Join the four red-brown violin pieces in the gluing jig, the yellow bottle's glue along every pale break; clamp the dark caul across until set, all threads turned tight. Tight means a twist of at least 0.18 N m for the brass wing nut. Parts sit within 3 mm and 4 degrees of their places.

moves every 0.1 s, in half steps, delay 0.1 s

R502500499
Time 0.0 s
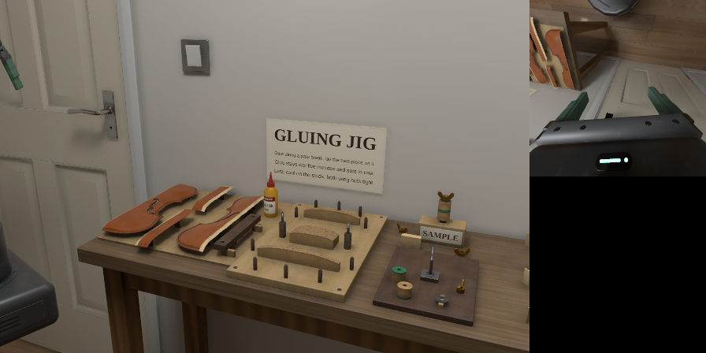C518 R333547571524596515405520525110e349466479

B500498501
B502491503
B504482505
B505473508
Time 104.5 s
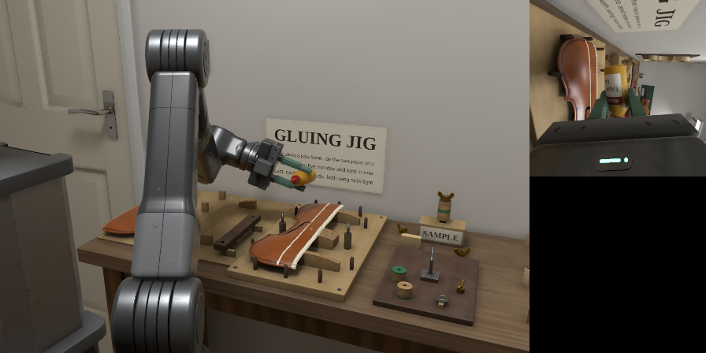C518 R521595534592531477536408518034e458521478

R458516550411466518500
R461520549412468516500
R464524546414468515500
R468526539421470512500
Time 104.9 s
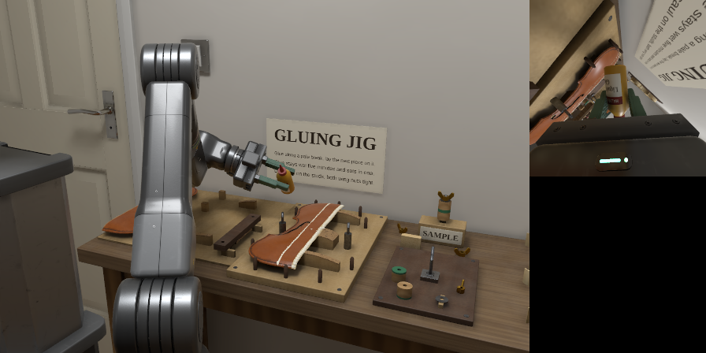C518 R512600545593530480534446577034e453528486

R473526529430474511500
R481528522441480508500
R490528514454484507500
R496532505472490504500
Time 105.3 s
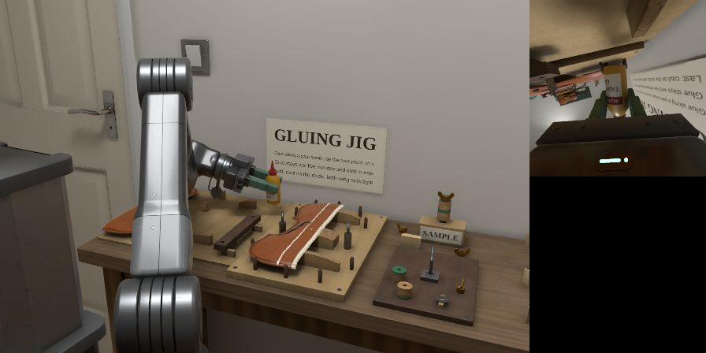C518 R507605551594527482522487597034e451533490

R501534498
R501532498498498501500
R501522498
hold
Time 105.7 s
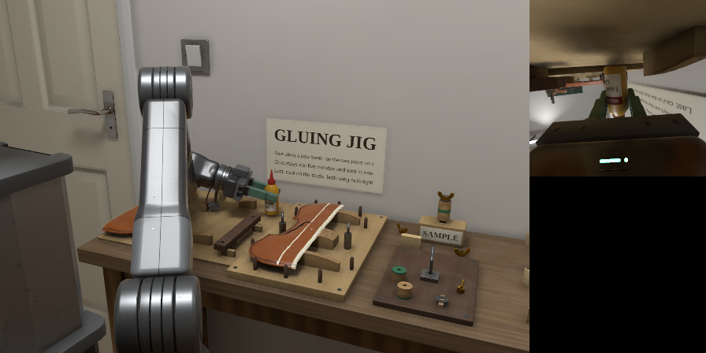C518 R507613552595527483518501598034e450537494

R501504496500500500522
hold
hold
hold
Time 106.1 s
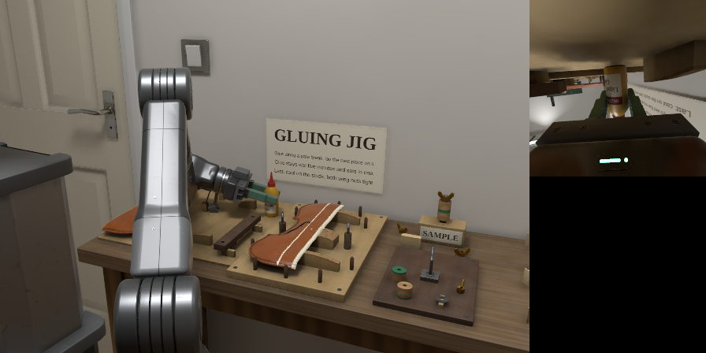C518 R507613552595527483518500598034e450537494

hold
hold
hold
hold
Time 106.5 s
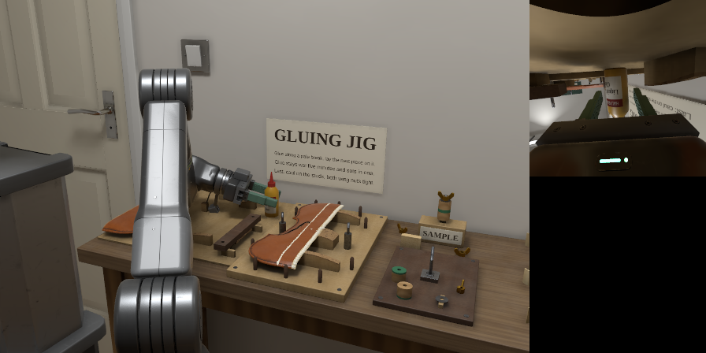C518 R507614552595527483518501598056e450537494

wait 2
R481494501
R463490506
R448486508
R444486506502502501508
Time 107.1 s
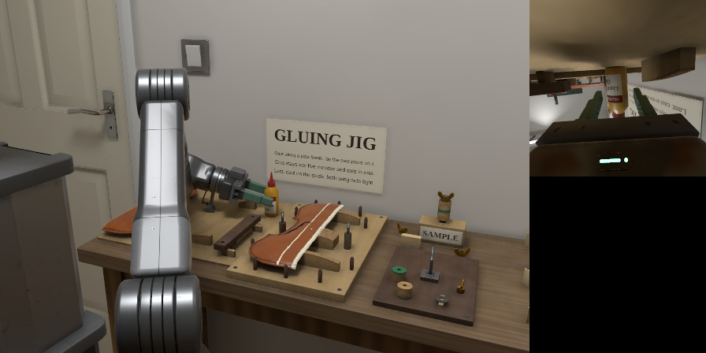C518 R503613553595527483518500598056e448537494

R440486505508510507500
R436486504519522514500
R429486502533538522500
R420488502543552531500
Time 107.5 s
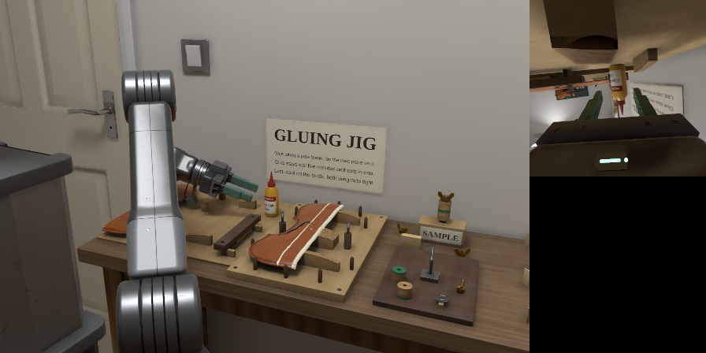C518 R490610554592533478525495597062e441538494

R418490501550558536500
R418490503552560536500
R417490505551560538500
R419492507551560538500
